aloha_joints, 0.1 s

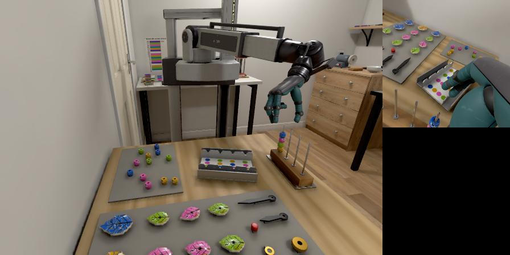R joints -35 84 138 -46 -84 124, 667 255 146, 38 3 -92, 22 -97 6, 62, tips 15 8 122, 24 87 123, 6 84 123, -8 32 78, -18 32 70. Torso joints 683. Camera 1247 -14 372, -92 -3 -40, -2 100 -2
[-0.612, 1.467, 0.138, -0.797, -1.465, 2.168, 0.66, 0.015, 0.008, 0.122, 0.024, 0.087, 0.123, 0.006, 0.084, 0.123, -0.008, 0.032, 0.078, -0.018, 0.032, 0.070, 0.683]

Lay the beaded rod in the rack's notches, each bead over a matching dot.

[-0.621, 1.465, 0.139, -0.843, -1.461, 2.039, 0.49, 0.015, 0.015, 0.122, 0.024, 0.077, 0.123, 0.006, 0.073, 0.123, -0.008, 0.032, 0.078, -0.018, 0.033, 0.070, 0.683]
